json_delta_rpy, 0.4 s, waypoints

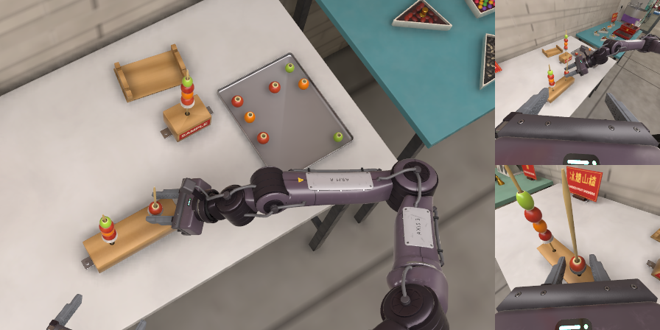R 610 -149 948, 72 38 -58, 47 -88 1, 45. L 488 102 1174, 21 -81 -54, -95 -29 8, 110. Base. Camera 253 191 2405, 17 -35 -92, -78 -62 9

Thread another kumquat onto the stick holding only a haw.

{"right": {"position": {"x": -36.6, "y": -24.7, "z": 11.8}, "rotation": {"roll": 0.0, "pitch": 0.0, "yaw": -1.0}, "grip": 0.39}, "left": {"position": {"x": -0.3, "y": -0.1, "z": 0.2}}, "base": {"forward": 0.2, "left": 0.0, "turn_left": 0.0}}
